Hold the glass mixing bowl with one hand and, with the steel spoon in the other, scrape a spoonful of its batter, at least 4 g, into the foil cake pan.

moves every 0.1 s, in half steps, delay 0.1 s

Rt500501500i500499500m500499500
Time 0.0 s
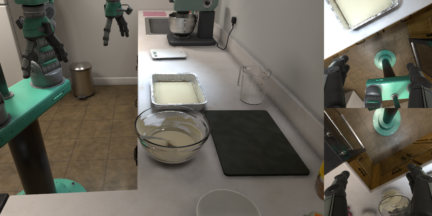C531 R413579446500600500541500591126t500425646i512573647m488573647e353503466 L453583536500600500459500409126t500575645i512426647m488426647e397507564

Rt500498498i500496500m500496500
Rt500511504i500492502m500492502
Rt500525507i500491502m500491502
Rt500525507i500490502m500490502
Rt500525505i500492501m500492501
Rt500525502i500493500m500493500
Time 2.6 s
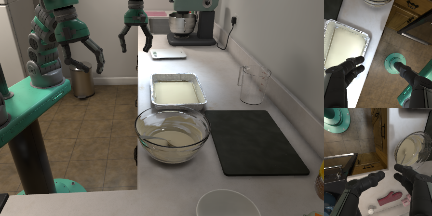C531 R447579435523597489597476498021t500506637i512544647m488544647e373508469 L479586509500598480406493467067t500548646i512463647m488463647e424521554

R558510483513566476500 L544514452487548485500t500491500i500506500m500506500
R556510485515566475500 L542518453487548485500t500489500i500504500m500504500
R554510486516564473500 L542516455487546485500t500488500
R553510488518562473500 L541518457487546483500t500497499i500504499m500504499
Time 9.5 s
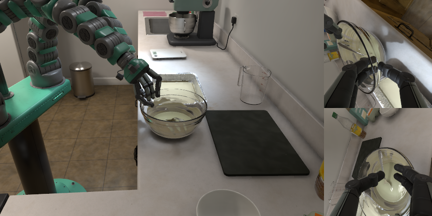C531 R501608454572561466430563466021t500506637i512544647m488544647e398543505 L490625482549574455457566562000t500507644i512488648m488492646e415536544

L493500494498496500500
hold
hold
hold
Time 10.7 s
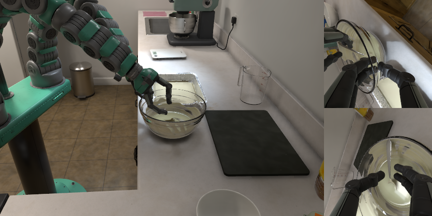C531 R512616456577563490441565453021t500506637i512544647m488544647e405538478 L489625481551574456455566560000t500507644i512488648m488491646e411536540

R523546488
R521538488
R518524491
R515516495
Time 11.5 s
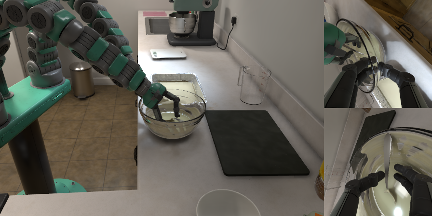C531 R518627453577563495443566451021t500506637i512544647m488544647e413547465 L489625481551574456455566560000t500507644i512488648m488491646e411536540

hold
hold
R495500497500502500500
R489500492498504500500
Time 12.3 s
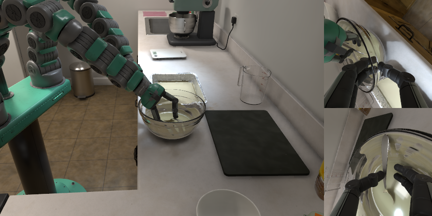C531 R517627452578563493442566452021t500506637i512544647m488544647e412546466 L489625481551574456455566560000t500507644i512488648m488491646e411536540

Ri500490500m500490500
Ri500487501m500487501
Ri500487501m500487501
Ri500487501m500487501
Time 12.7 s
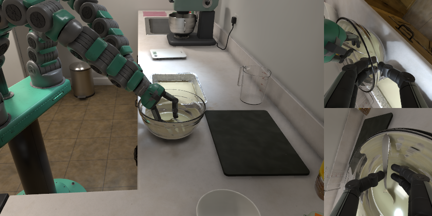C531 R517627452577563493442566452012t500506637i512535647m488535647e412546466 L489625481551574456455566560000t500507644i512488648m488491646e411536540

Ri500487500m500487500
Ri500487499m500487499
Ri500490499m500490499
Rm500488498
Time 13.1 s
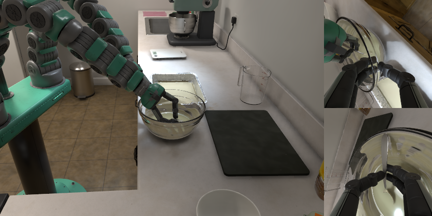C531 R517627452577563493442566452000t500506636i512521647m488522648e412546466 L489625481551574456455566560000t500507644i512488648m488491647e411536540

Rt500501499i500494499m500485496
Rt500502496i500492498m500484495
Rt500502497i500491497m500482494
Rt500504495i500491496m500483493 Lt500484493i500530481
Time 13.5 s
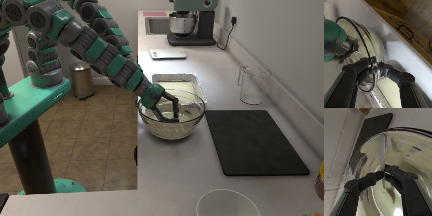C531 R517627452577563493442566452000t500504637i512516647m488517648e412546466 L489625481551574456455566560000t500507644i512488648m488491647e412536540

Rt500506496m500485494
R500498500t500509496i500494497m500487494
R502492500504496499500
R504486501509492498500
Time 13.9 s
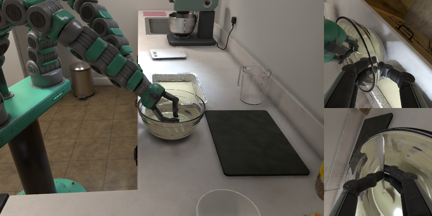C531 R517627452578563493442566452000t500505636i512515646m488517647e412546466 L489625481551574456455566560001t500507644i512489648m488491647e411536540

R504484499517490497500
R506484499525490499500
R505480497532492502500
R505476497537496510500
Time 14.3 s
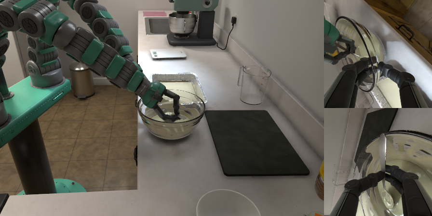C531 R518623453578562509446574459000t500506636i512517646m488518647e411547454 L489625481551574456455566560001t500507644i512489648m488491647e411536540

R508468491542500513500
R509462487544500513500
R509454487538498512500
R509450487531498508500
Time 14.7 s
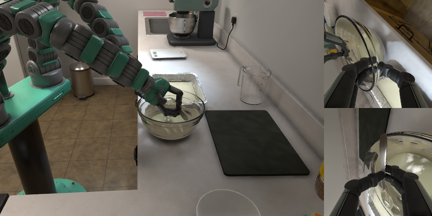C531 R520617451573564525440577479000t500506636i512517646m488518647e413546449 L489625481551574456455566560001t500507644i512489647m488491647e411536540

R506468493517500506500
R500490498
hold
Lt500485493i500530480m500520490
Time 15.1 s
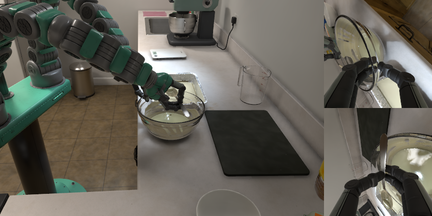C531 R520611450570563532437577487000t500506636i512517646m488518647e414546444 L489625481551574456455566560001t500507644i512489647m488491647e411536540

hold
hold
hold
hold
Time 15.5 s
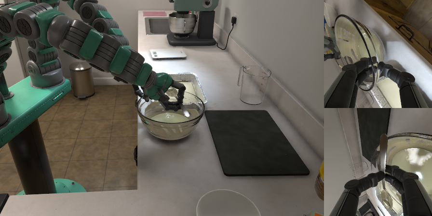C531 R520611450571563532437577487000t500506636i512517646m488518647e414546444 L489625481551574456455566560000t500508644i512489647m488491647e411536540

hold
hold
hold
hold
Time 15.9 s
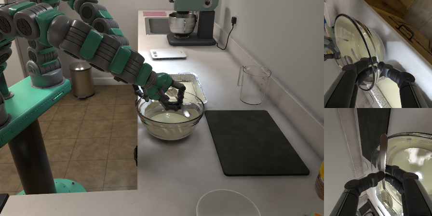C531 R520611450571563532437577487000t500506636i512517646m488518647e414546444 L489625481551574456455566560000t500508644i512489647m488491647e411536540

hold
hold
L500500500500500498500
hold
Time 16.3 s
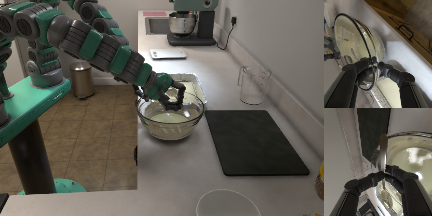C531 R520611450571563532437577487000t500506636i512517646m488518647e414546444 L489625481551574457455566560000t500508644i512489647m488491647e411536540

hold
hold
hold
hold
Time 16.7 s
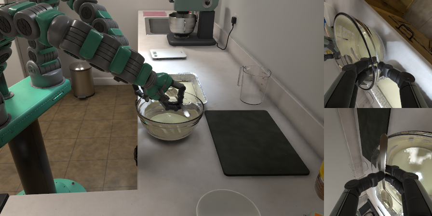C531 R520611450571563532437577487000t500506636i512517646m488518647e414546444 L489625481551574457455566560000t500508644i512490647m488491647e411536539

hold
hold
hold
hold
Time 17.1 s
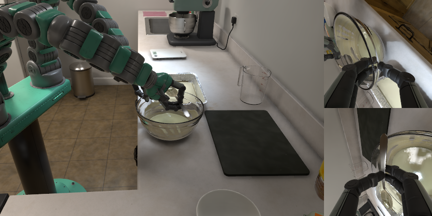C531 R520611450571563532437577487000t500506636i512517646m488518647e414546444 L489625481551574457455566560000t500508644i512490647m488491647e411536539

hold
hold
hold
hold
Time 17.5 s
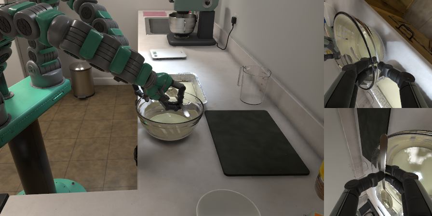C531 R520611450571563532437577487000t500506636i512517646m488518647e414546444 L489625481551574457455566560000t500508644i512490647m488491647e411536539

hold
hold
hold
hold
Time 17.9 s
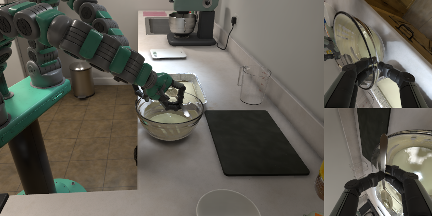C531 R520611450571563532437577487000t500506636i512517646m488518647e414546444 L489625480551574457455566560000t500508644i512490647m488491647e411536539

Lt500485494m500521489
hold
R506498511500496500500
R516498530498490502500
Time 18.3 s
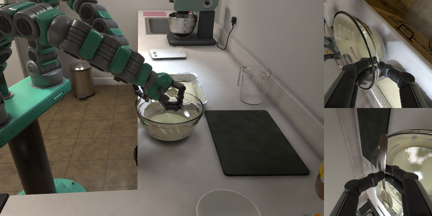C531 R520611451570563532437577487000t500506636i512517646m488518647e414546444 L489625480551574457455566560001t500508644i512490647m488491647e411536539

R523496546493484503500
R528494553491482502500
R533494560491480504500
R537492567491478504500
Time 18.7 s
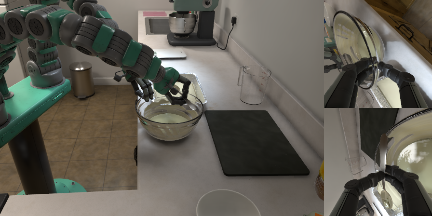C531 R526610462564567538438574474000t500506636i512517646m488518647e422548450 L489625480551574457455566560001t500508644i512490647m488491647e411536539

R540494575487474503500
R540490584485472501500
R539492590480468490500
R527488587471462474500
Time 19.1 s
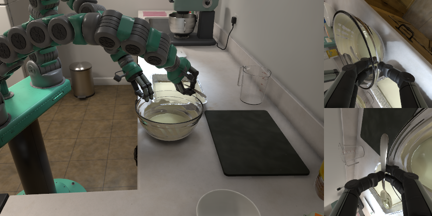C531 R534609477556572541443569457000t500506636i512517646m488517647e431553456 L489625481551574457455566560001t500508644i512490647m488491647e411536539

R515488578467460461500
R500488559468464455500
R493488544471468453500
R491492535470470455500 L500498502
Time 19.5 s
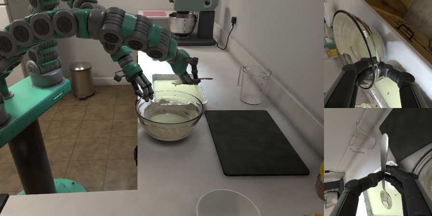C531 R536606493566563542483566427000t500506635i512517646m488517647e429550469 L489625480551574457455566560001t500508644i512490647m488491647e411536539

R491492533472472458500e471486531
R491492533473474460500e476492526
R490504539472472458500e481500525
R486512548468468455500e484502527
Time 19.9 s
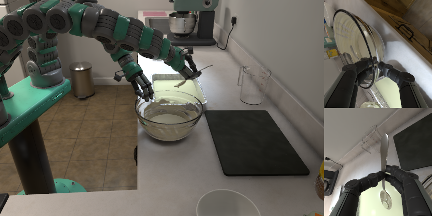C531 R536602497573554543507556417000t500506635i512517646m488517647e425548470 L489625481551574457455566560001t500508644i512490647m488490647e411536540

R489504536473472460500e491496523
R494494519479478465500e496500509 L500500500
R496500518483482474500e496510497
R498498510491490486500e499506494 Lt500485493m500522488
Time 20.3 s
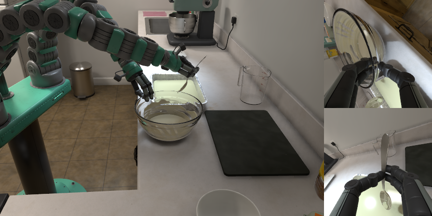C531 R534603506578541548536534413000t500506635i512517647m488517647e422548472 L489625481551574457455566560001t500508644i512490646m488490647e411536539

Re500502498 L500500500
L500500502
hold
hold
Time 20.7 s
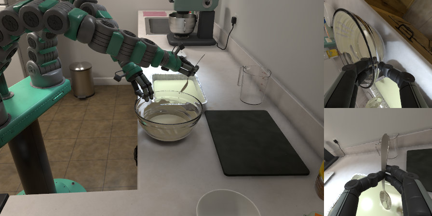C531 R534602506578540549539530413000t500506635i512517647m488517647e422549472 L489625481551574457455566560000t500508644i512490646m488490647e411536539

hold
hold
hold
hold
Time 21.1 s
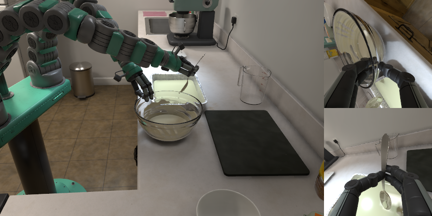C531 R534603506578540549539530413000t500506635i512517647m488517647e422549472 L489625481551574457455566560000t500508644i512490646m488490647e411536539

hold
hold
hold
hold
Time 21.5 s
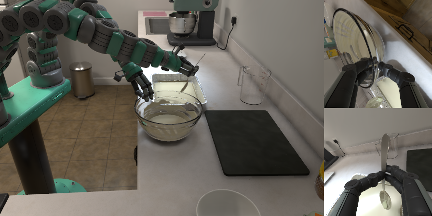C531 R534603506578540549539530413000t500506635i512517647m488517647e422549472 L489625481551574457455566560000t500508644i512490646m488490647e411536539

hold
hold
hold
R496498501499496496500 L498498502i500528482m500523487
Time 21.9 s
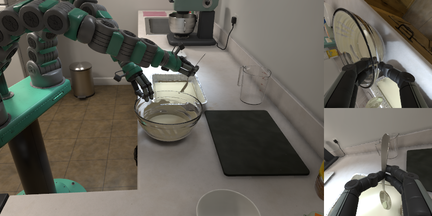C531 R534603506578540549539530413000t500506635i512517647m488517647e422549472 L489625481551574457455566560000t500508644i512490646m488490647e411536539

R491496502498492489500 L495498505
R489496504497490487500 L494498507
R491496504497490487500i500498500m500498499 L494500507
R491496504497488487500 L494500507
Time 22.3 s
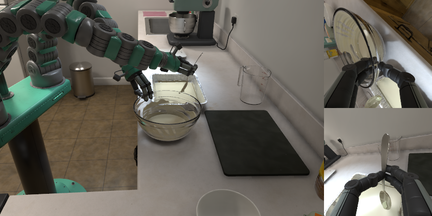C531 R532602506578535552546525415000t500506635i512517647m488517647e421550469 L488625481551574457455566560001t500508644i512490646m488490647e411536540

R489496502498488487500i500496500m500496499 L494500507
R489496504498490487500i500493499m500493498 L494498507
R491494504497490487500i500490497m500489497 L494498507
R491494502497490487500i500488495m500486495 L496498507
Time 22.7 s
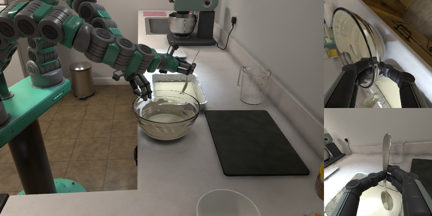C531 R530601508576529558554519418000t500509634i512519648m488520647e420552465 L487625482551574457455566560001t500508644i512490646m488490647e410535541

R492496500496490489500 L496500507
R494498501i500498499m500497499
R498500502500496498500i500497498m500496498
Ri500496498m500494498
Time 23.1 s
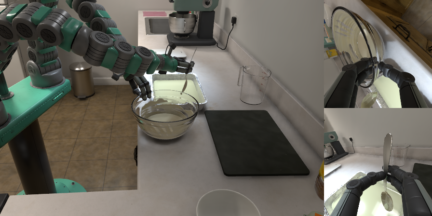C531 R528600508575526561560514421000t500508634i512519647m488519647e420554462 L486625483551574457455566560000t500508644i512491646m488490647e410535542

R500500500i500492496m500490497
Ri500489496m500487496 L500498502498500500500
Ri500487496m500485496
Ri500486497m500485496
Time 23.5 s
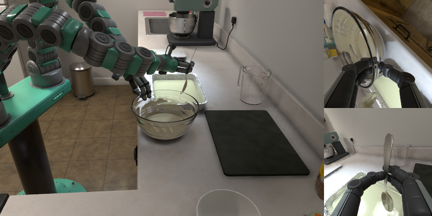C531 R528600508574525562560514422000t500508634i512518646m488518647e420554461 L486625483551574456455566560000t500508644i512491646m488490647e410535542

Rm500485496
Ri500487497m500484494
Ri500485496m500484494 Lm500524486
Ri500485495
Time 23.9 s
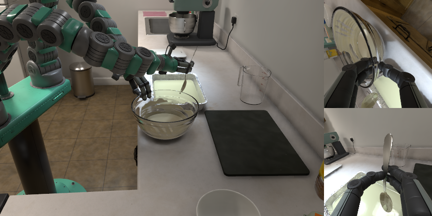C531 R528600508574525562561514422000t500507635i512516648m488516647e420554461 L486625483551574456455566560000t500508644i512491646m488490647e410535542

hold
hold
hold
hold
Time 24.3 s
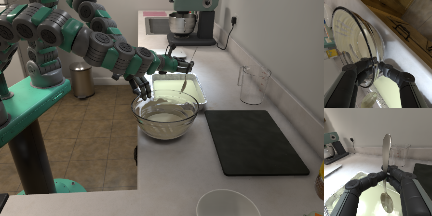C531 R528600508574525562561514422000t500508634i512516648m488516648e420554461 L486625483551574457455566560000t500508644i512491646m488490647e410535542

hold
hold
hold
hold
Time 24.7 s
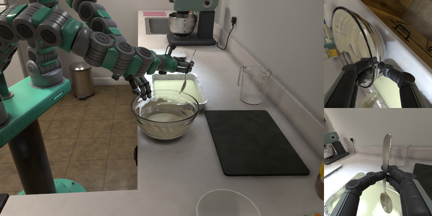C531 R528600508574525562561514422000t500507634i512516648m488515648e420554461 L486625483551574457455566560000t500508644i512491646m488490647e410535542

hold
hold
hold
hold
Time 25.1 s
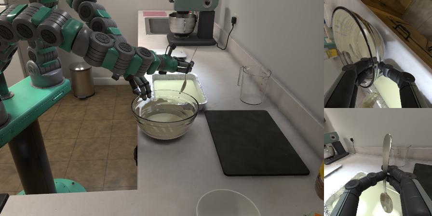C531 R528600508574525562561514422000t500508634i512516648m488515648e420554461 L486625483551574457455566560000t500508644i512491646m488490647e410535542

hold
hold
hold
hold
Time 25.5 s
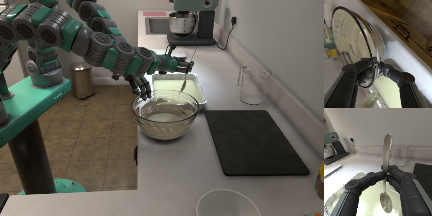C531 R528600508574525562561514422000t500507634i512515648m488515648e420554461 L486625483551574457455566560000t500508644i512491646m488490647e410535542

hold
Li500527483m500525485
hold
hold
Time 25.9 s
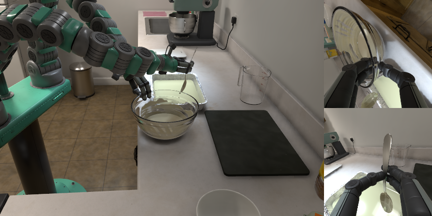C531 R528600508574525562561514422000t500508634i512516648m488515648e420554461 L486625483551574457455566560000t500508644i512491646m488490647e410535542

hold
hold
hold
hold
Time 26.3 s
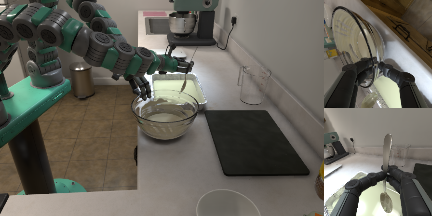C531 R528600508574525562561514422000t500507634i512515648m488515648e420554461 L486625483551574456455566560000t500508644i512491646m488490647e410535542

hold
hold
hold
hold
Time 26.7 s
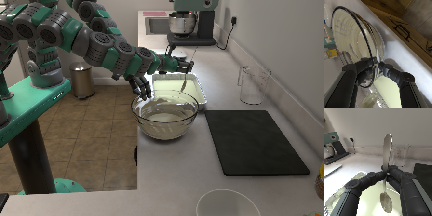C531 R528600508574525562561514422000t500507634i512515648m488515648e420554461 L486625483551574456455566560000t500508644i512491646m488490647e410535542

hold
hold
hold
hold
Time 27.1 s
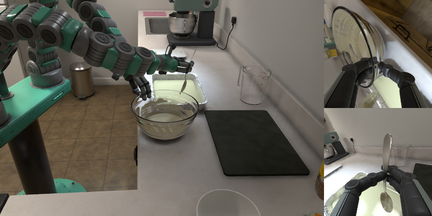C531 R528600508574525562561514422000t500508633i512515648m488515648e420554461 L486625483551574456455566560000t500508644i512491646m488490647e410535542

hold
hold
hold
hold
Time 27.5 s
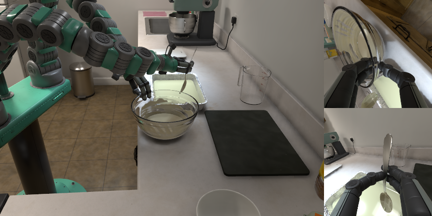C531 R528600508574525562561514422000t500507634i512515648m488515648e420554461 L486625483551574456455566560000t500508644i512491646m488490647e410535542

hold
hold
Li500526484m500526484
hold
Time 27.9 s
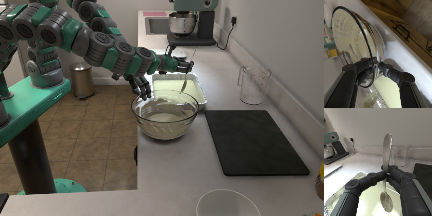C531 R528600508574525562561514422000t500508633i512515648m488515648e420554461 L486625483551574456455566560000t500508644i512491646m488490647e410535542

hold
hold
hold
hold
